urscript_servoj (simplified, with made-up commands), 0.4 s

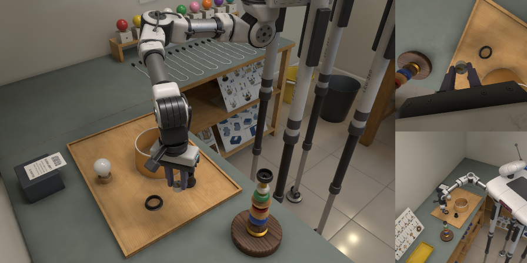R joints -10 100 -101 90 -80 79 35, 570 456 160, 0 1 -100, 89 -45 0, 27. Torso joints 666. Base. Camera 580 1016 762, -10 -78 -61, -99 14 -3
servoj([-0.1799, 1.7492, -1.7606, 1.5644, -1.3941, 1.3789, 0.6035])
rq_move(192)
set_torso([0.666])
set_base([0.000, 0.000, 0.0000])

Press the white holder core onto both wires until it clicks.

servoj([-0.2144, 1.7739, -1.7036, 1.5996, -1.3756, 1.4264, 0.3060])
rq_move(215)
set_base([0.000, 0.000, 0.0001])
